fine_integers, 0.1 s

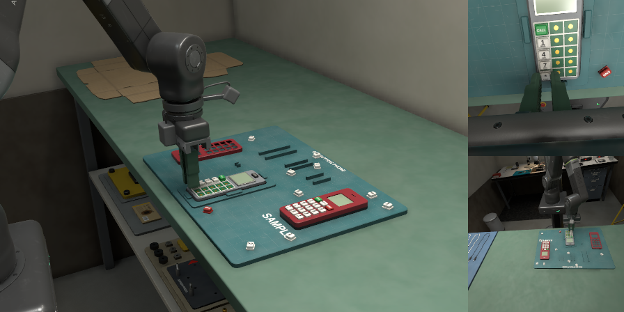R 435 177 35, 0 0 -100, 8 -100 0, 12. Base. Camera 197 -777 507, 29 87 -40, 94 -35 -6
43483,17665,3496,31361,1305,-1,1188,0,0,0

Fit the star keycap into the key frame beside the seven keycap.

43479,17703,3460,31364,1304,0,2688,-15,-15,0
